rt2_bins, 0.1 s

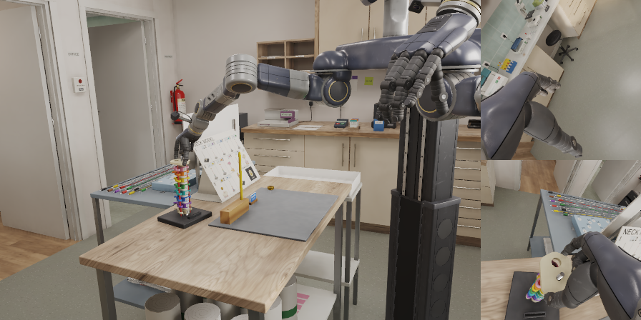R 480 -613 240, 25 2 -97, 13 -99 2, 46, tips 15 5 124, 15 88 125, 6 45 62, -10 43 56, -22 42 51. L 363 380 499, 0 0 -100, -100 0 0, 96, tips 15 12 123, 21 -106 124, 4 -106 125, -13 -107 122, -28 -104 102. Base. Camera 831 805 565, -38 -90 -23, -92 40 -4

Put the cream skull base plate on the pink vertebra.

0 128 128 128 128 128 128 172 128 123 128 128 133 128 128 128 128 128 128 128 128 128 128 128 128 128 128 128 128 0 128 128 128 128 128 128 128 128 128 128 128 128 128 128 128 128 128 128
